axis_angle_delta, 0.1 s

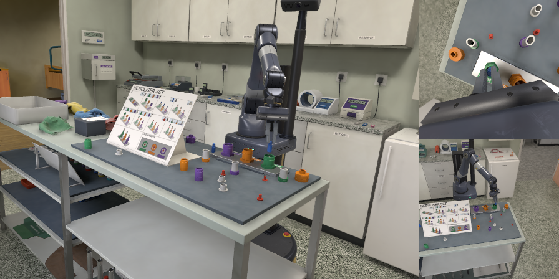R 442 343 137, 21 18 -96, 66 -75 0, 12. Base. Camera 1471 933 421, -73 -63 -25, -66 74 6

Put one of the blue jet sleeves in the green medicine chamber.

position: -0.9 -0.3 -0.8; rotation: -0.41 0.91 -0.05 0.3; gripper: 0.7
